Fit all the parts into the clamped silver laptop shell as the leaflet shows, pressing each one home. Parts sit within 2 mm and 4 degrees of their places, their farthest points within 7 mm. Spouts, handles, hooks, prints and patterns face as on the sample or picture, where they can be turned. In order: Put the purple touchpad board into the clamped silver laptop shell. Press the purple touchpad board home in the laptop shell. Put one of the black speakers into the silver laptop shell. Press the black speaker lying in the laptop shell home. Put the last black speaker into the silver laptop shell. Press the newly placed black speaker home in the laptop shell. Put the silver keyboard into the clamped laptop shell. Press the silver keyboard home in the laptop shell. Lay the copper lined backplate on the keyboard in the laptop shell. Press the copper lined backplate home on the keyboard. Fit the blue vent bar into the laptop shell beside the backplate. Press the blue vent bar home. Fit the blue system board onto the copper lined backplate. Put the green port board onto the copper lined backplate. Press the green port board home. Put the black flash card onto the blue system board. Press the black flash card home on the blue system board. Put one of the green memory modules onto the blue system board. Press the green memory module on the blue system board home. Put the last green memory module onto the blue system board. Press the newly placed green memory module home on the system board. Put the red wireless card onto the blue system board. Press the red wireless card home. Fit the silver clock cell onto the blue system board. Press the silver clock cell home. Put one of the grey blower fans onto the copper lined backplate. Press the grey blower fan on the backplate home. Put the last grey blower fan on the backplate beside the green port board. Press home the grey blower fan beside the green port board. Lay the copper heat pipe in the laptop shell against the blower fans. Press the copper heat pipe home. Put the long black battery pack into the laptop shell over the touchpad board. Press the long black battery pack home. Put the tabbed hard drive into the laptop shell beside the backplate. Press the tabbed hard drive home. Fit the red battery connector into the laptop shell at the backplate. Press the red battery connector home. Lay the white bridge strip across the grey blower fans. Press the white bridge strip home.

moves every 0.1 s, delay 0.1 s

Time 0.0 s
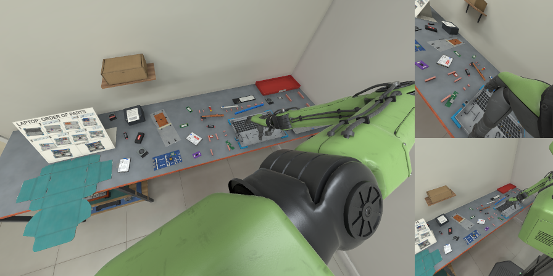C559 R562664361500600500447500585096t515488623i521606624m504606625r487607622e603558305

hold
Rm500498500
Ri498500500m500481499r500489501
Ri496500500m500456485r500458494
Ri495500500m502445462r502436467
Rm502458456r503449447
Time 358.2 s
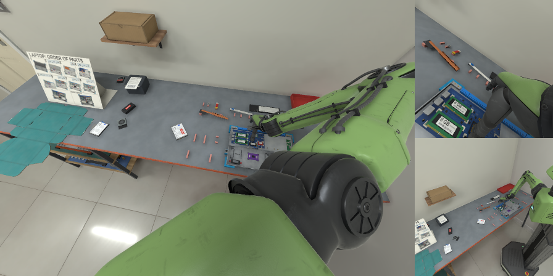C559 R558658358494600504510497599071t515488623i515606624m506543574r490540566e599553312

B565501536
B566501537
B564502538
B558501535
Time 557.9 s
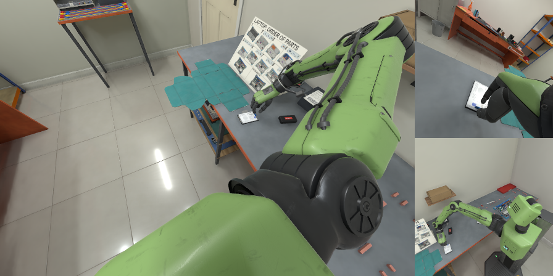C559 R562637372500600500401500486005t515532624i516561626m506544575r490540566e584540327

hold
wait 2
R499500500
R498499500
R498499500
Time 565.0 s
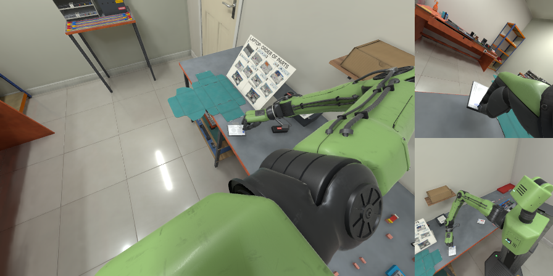C559 R547651354479598504403479515000t515541624i517551626m506545563r490543556e600554310

B469501471
B459501463
B452502456
R501499498 B445502450
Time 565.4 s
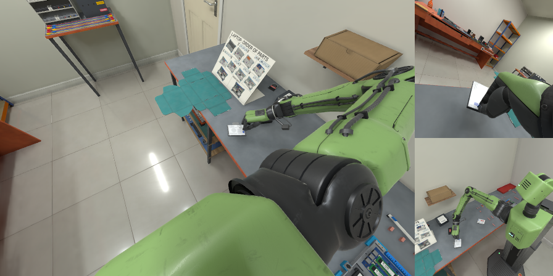C559 R547651355479598504403478515000t515541624i517551626m506545563r490543556e598554313

B439503444
B434504440
B430504435
B428505434
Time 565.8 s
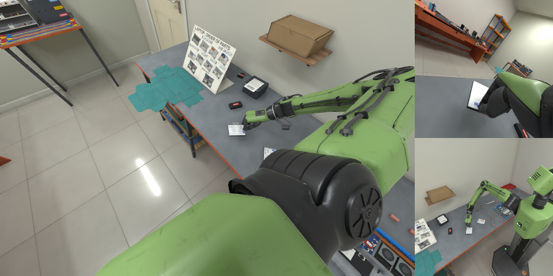C559 R547651354479598504404478515000t515541624i517551626m506545563r490543556e596554315

R500499499 B426505433
B426505433
B427504436
B429504436
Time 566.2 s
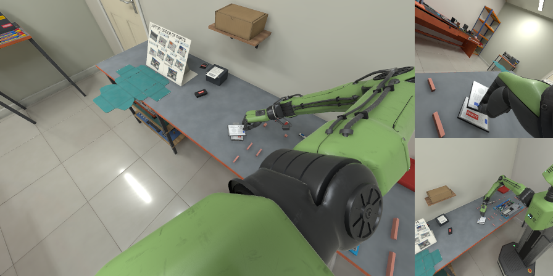C559 R547651355478598504404478515000t515541624i517551626m506545563r490543556e596554316

B432504438
Rt506521491i504480491 B436504442
B443503448
R498499500 B450503455
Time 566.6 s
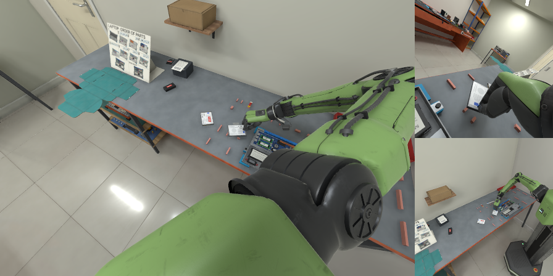C559 R547651355478598504404478515000t515541624i517551626m506545563r490543556e596554315

B457502461
B464502469
B474501478
R498500501 B483501486
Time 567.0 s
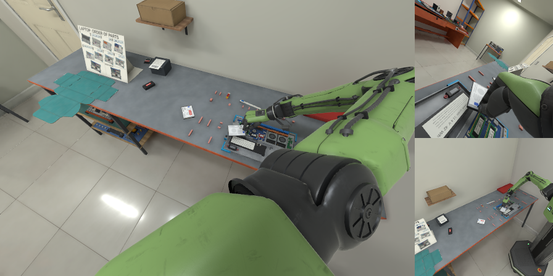C559 R547651355478598505404478515000t515541624i517551626m506545563r490543556e600554311

B492501493
B498501489
B501501476
B501501458
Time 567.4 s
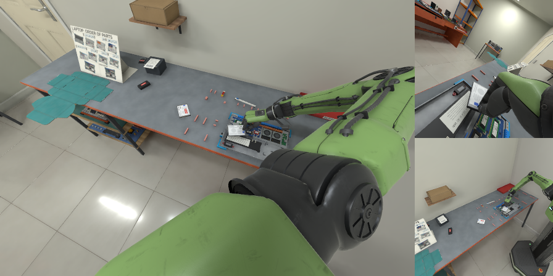C559 R547651354479598504403478515000t515541624i517551626m506545563r490543556e601554310

R502500499 B500501442
B500501432
R501500499 B500501427
R500500500 B500501428
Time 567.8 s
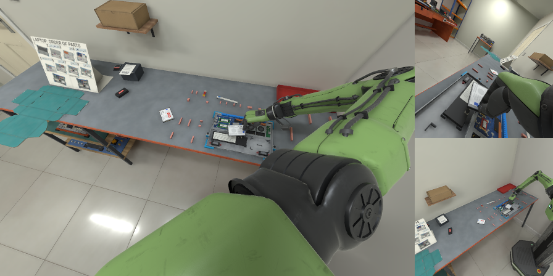C559 R547651355479598504404478515000t515541624i517551626m506545563r490543556e600554310

B500501433
B501501443
B501501456
B500501472
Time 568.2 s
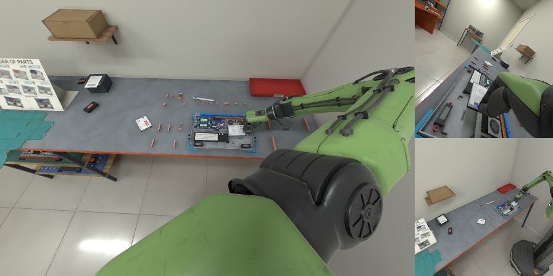C559 R547651355479598504404478515000t515541624i517551626m506545563r490543556e600554310

R498500500
R498499500
hold
hold
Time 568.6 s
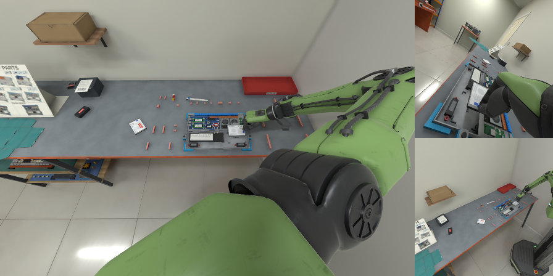C559 R547651355479598504404478515000t515541624i517551626m506545563r490543556e600554310

hold
hold
R506502495497500501500 B500500500
R511504492495500501500
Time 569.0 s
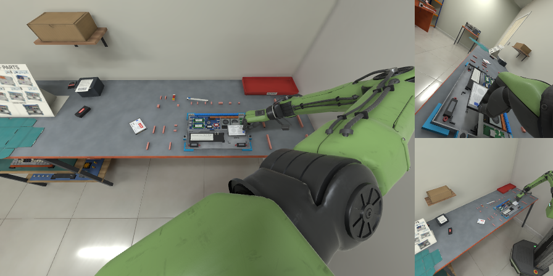C559 R548651354478598503404478515000t515541624i517551626m506545563r490543556e600554310

R509503493496501501500
R504501497
R501500500500500500500
hold
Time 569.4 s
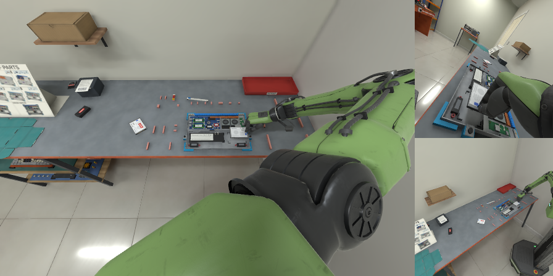C559 R550652352477597500404478517000t515541624i517551626m506545563r490543556e601555310

R499500500
R499505500e500505500
R500513500e500513500
R500520500e500520500
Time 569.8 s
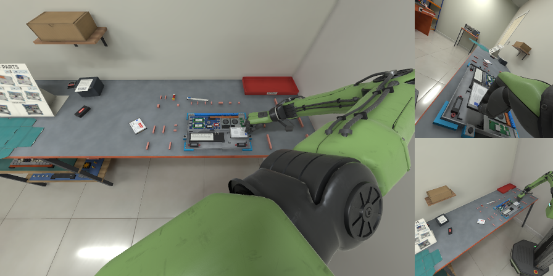C559 R550652352478597500404478516000t515541624i517551626m506545563r490543556e601555310

R500522500e500522500
R499517500e500518500
R499508500e500509500
hold
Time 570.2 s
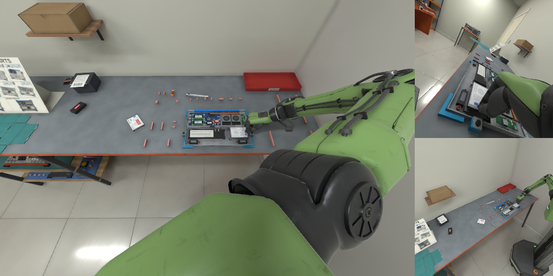C559 R550652352477597500404478516000t515541624i517551626m506545563r490543556e601554309

R500499500
hold
hold
R499500500
R498500500
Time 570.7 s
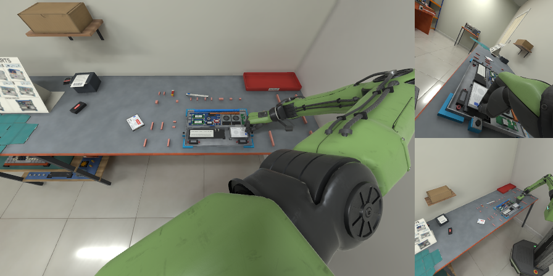C559 R550652352478597500404478516000t515541624i517551626m506545563r490543556e601554310

hold
hold
R500500500499500500500
hold
hold
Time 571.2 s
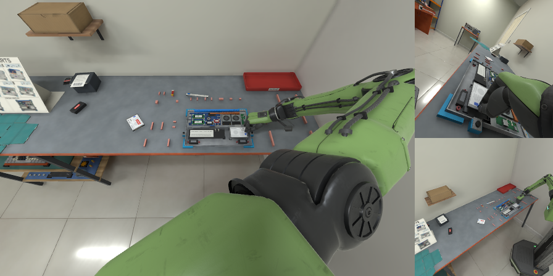C559 R550652352478598499404478517000t515541624i517551626m506545563r490543556e600554310

R499501500500500500500
R499504500e500504501
R500509500e500509501
R500511500e500511500
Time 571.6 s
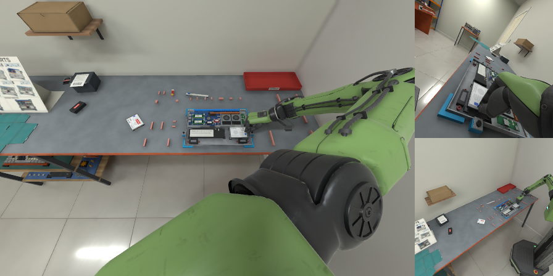C559 R550652352478598499404478517000t515541624i517551626m506545563r490543556e600554310

R500508500e500508500
hold
hold
hold
R500499499
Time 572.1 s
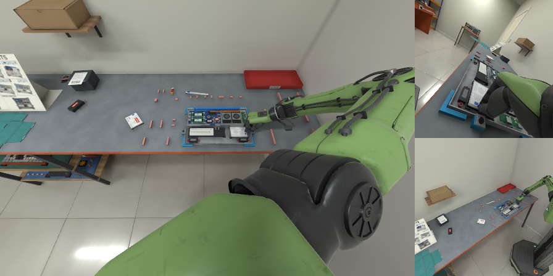C559 R550651353478598499404478517000t515542624i517552626m506545563r490543556e600554310

R500498499
R500498500
hold
R500499500
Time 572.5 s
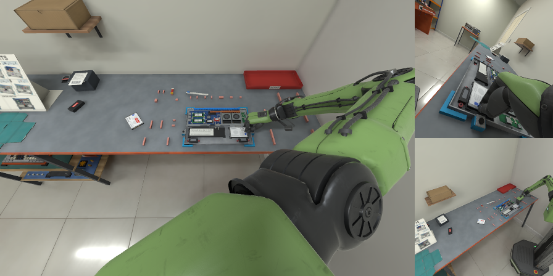C559 R550651352478598499404478517000t515542624i517552626m506545563r490543556e600554310

hold
hold
hold
R499499500
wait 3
R500500500
R500501500
R500502500
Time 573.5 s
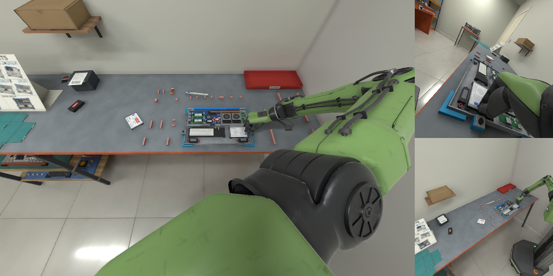C559 R549651353478598499404478517000t515542624i517552626m506545563r490543556e600554310

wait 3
Rt503514495i502486495
Rt501503499i501497499
Rt500499500i500501500
Rt500497500i500502500
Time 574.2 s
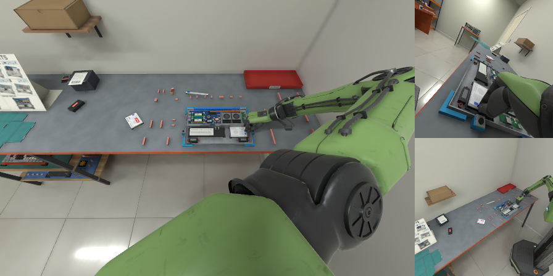C559 R549651353478598499404478517000t515541624i517552626m506545563r490543556e600554311

Rt500496500i499504500
Rt500495500i498508500m500500501r500500501
Rt500492500i498514500m500499505r500498505
Rt500492500i499509498m500498507r500499505
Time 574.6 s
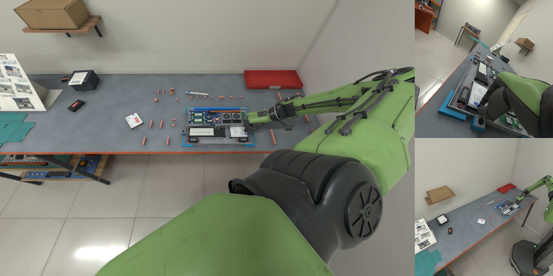C559 R549651353478598499404478517001t515536624i516558626m506545564r490542557e600554310

Rt500492500i500503499m500499504r500499505
Rt499492501i500498500m500498505r500499505
Rt499492502m500499504r500499505
Rt500492502
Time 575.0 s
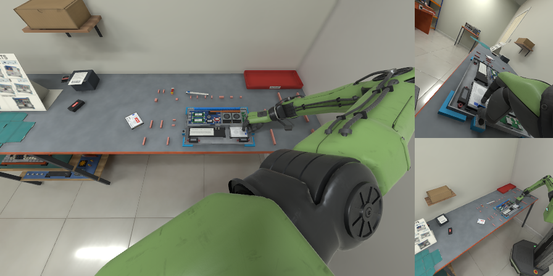C559 R549651353478598499404478517003t515534623i515561625m506543571r490541564e601554310

Rt500492503m500500502
Rt500491503m500501502
hold
Rt499491502
Rt499490502
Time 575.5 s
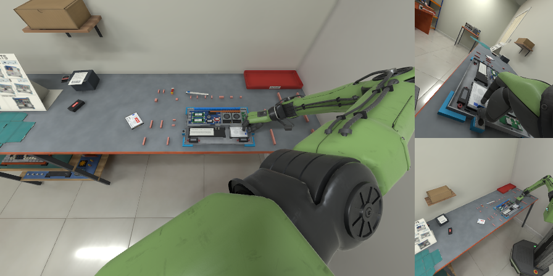C559 R549651353478598499404478517004t515533625i515560625m506544574r490541566e601554310

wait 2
R502501499t499490501
R502496499t499489501e501495499
R502490499e501489499
R502488499e501487499
R501492499e500492499
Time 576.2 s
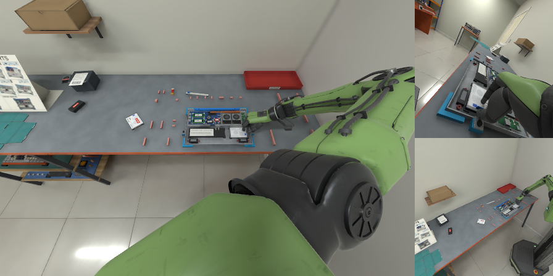C559 R549651352478598499404478517010t515527625i515560625m506544574r490541566e600553310

Rt500503500
Rt501509499
Rt501509499
R500500500t500506499
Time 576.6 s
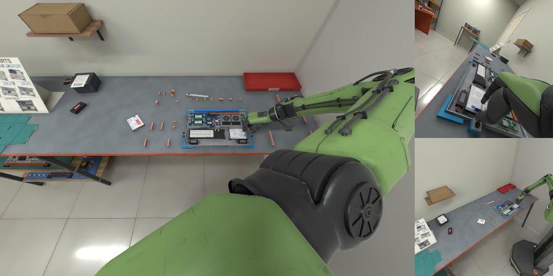C559 R549652352478598499404478517008t515529625i515560625m506544574r490541566e600554310

hold
Rt509506500i500504501m500500504r500499501
Rt534518494i500534500m499504523r500499513
Rt548535480i502561489m497541549r497517543
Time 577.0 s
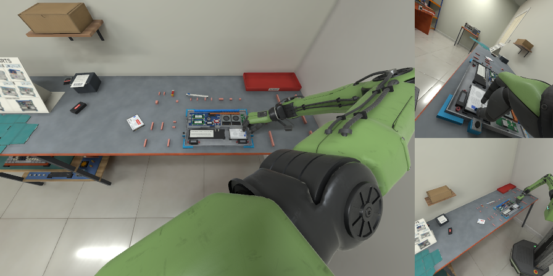C559 R549652352478598499404478517004t527537624i515569627m506543581r490539569e600554310

Rt540549464i509570475m494594534r494566551
Rt511554457m499598507r493597523
Rt495538467i509523483m502565483r495583492
Rt493518484m503524484
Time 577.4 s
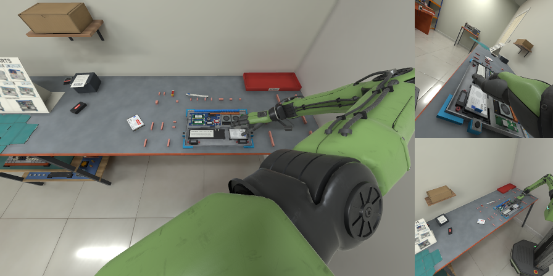C559 R549652352478598499404478517029t564597579i524639603m503643612r483628612e600554310

Rt495503498i500497503m501505496r500511491
Rt497489508i492470521m499474514r501490507
Rt489475513i491437528m500420511r503444517
Rt478461510i494420517m502401474r506409491
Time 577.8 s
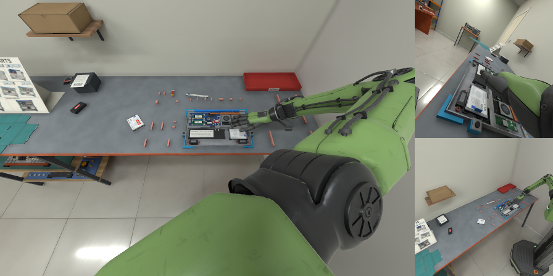C559 R549652352478598499404478517008t556591585i519612621m503615624r484621614e600554310

Rt467455497i498442505m503429452r506420457
Rt475468493m502473458r505457448
Rt485482494i500491498
Rt494493499i500497499m500499495
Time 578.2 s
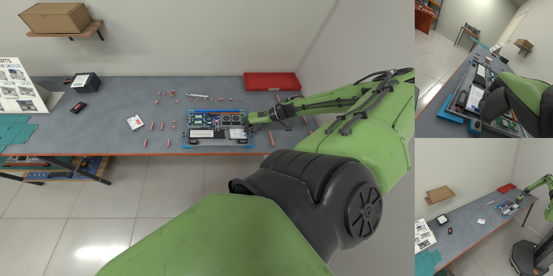C559 R549652352478598499404478517000t526549583i517555627m506544577r490541572e600554310

Rt496496498i500494498r500500497
R495499501500499497500
R490499502500498495500i500497499
R483498503501497491500i500498500
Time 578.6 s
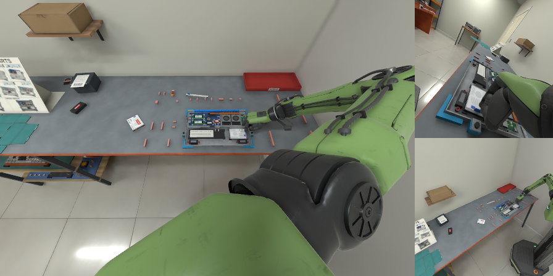C559 R548651353481598499403482515000t521544580i517549625m506544574r490540566e599552312

R478498502501496489500
R478498501501496490500
R483499499501497492500
R490499499501498495500
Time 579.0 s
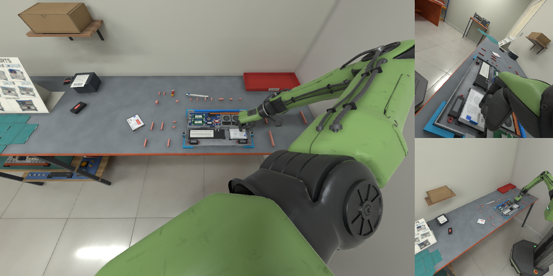C559 R541651353495600500401495510000t521544580i517548625m506544574r490540566e592545320

hold
hold
hold
R500501500
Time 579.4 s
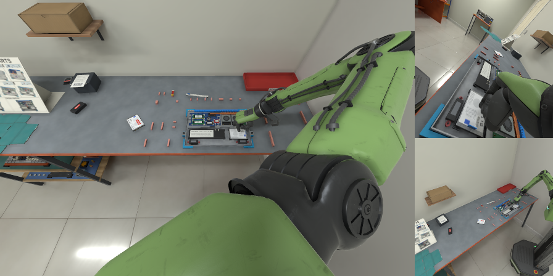C559 R540651353497600500401497510000t521544580i517548625m506544574r490540566e590544321

R500507500e500507500
R500515500e500515500
R500521500e500521500
R500520500e500520500
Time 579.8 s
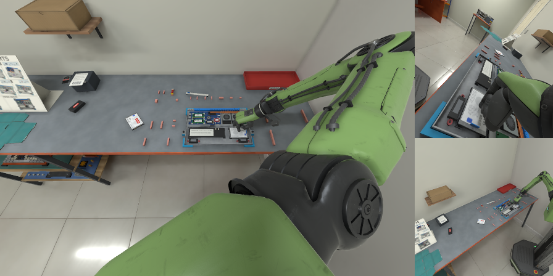C559 R540651353497600501401497510000t521544580i517547624m506544574r490540566e590544321

R500514500i500499500e500514500
Ri499506502
Ri499508503
Ri498512504
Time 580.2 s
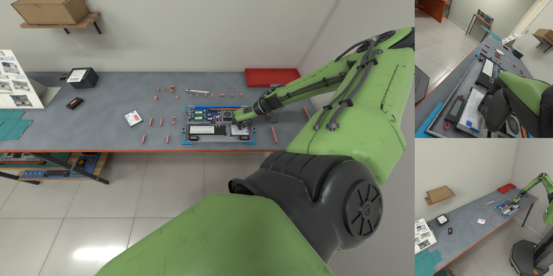C559 R538648355496600500400496509000t521542581i519539621m506544574r490540566e590543324

Ri498513505
Ri498513505
Ri497514505
R507513498i497515505
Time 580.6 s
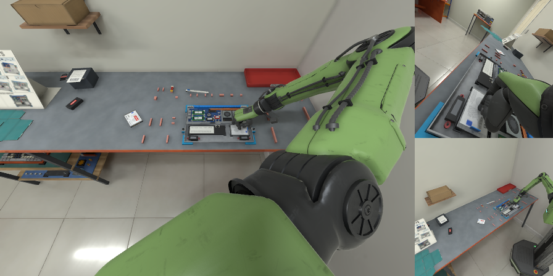C559 R538648355497600500400497509000t521543581i519539621m506544574r490540566e590543324

R508514497500501500500i498512505
Ri497514505
Ri497516506
R510513497i496519507
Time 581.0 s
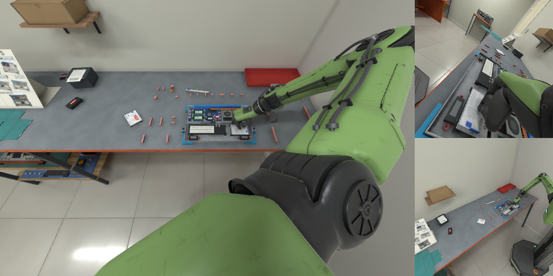C559 R538648355497600500400497509000t521543580i519538620m506544574r490540566e590542324

hold
Ri496521507
Ri496523507
R509515497i496524507
R510516497i495526508
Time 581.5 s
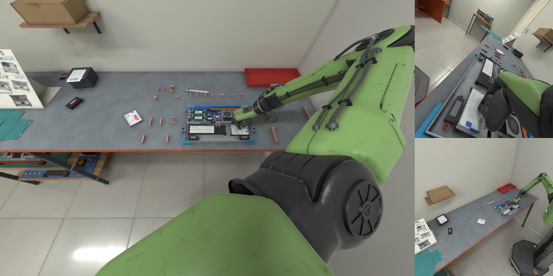C559 R538648356497600500400497509000t521544580i519539620m506544574r490540566e590543324

Ri495526508
R502503504499500500500i495528509
hold
hold
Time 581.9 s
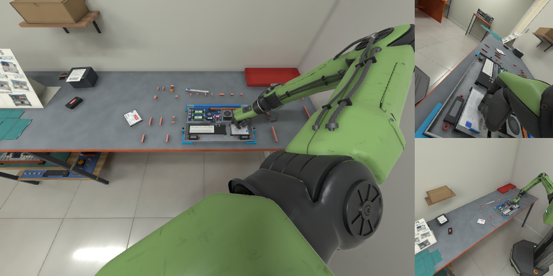C559 R537647356497600499400498509000t521544580i518543622m506544574r490540566e587541325

hold
Ri496520506
R502503499i496520506
R502498499i497517505e504496497
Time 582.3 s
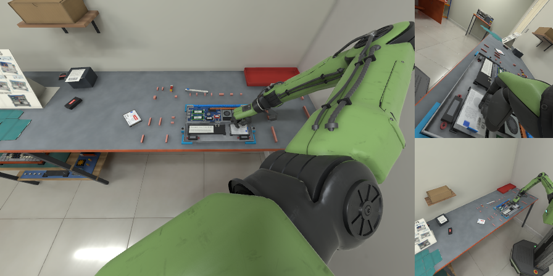C559 R537647356497600499400497509000t521544580i518545622m506544574r490540566e588541325

R501493499e504492497
R501492498i498509502e503491498
Ri501495499
Ri502490498
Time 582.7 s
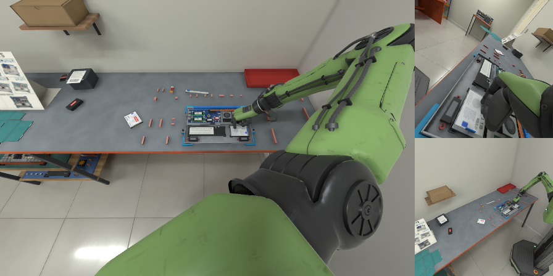C559 R537648355497600499400497509000t521544580i515561627m506544574r490540566e588542323

Ri502490498
R500500501
Ri500496499
hold
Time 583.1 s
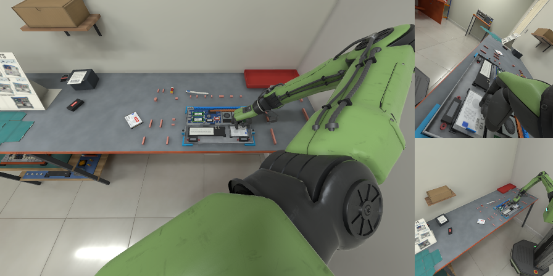C559 R537648355497600499400497509000t521544580i517550625m506544574r490540566e588542323

R502500498500497500500
R505501496499495500500
R506502496498494500500
R506501496498494500500
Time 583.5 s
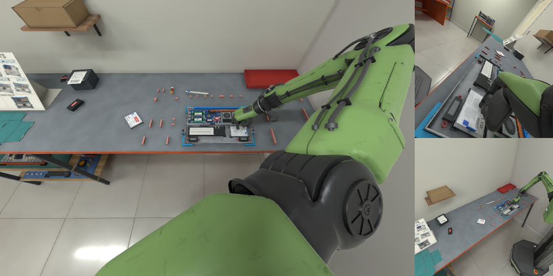C559 R539648354497600498400497505000t521544580i517548625m506544574r490540566e588542324

hold
hold
hold
R500501500
R500505500e499505501
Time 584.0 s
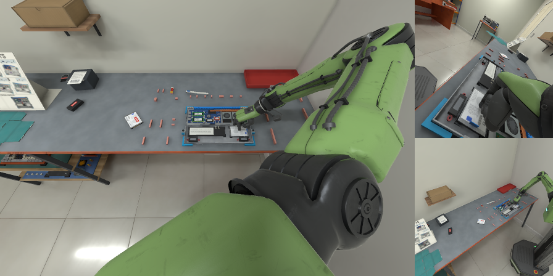C559 R540649353497600496400497501000t521544580i517548625m506544574r490540566e587542324

R500511499e499511501
R500515500e499515501
R500513500e499512501
hold
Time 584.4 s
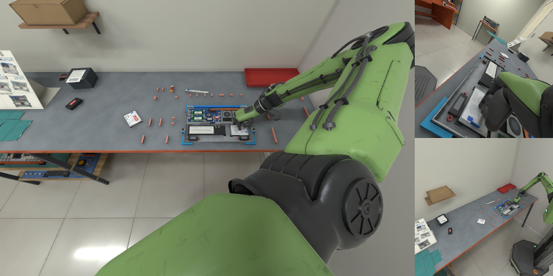C559 R539647354496600496400496500000t521544580i518544623m506544574r490540566e587542325

Ri499505502
hold
Ri499507503
Ri499508503
R507507499i498511504
R506501499i498512504e503496498
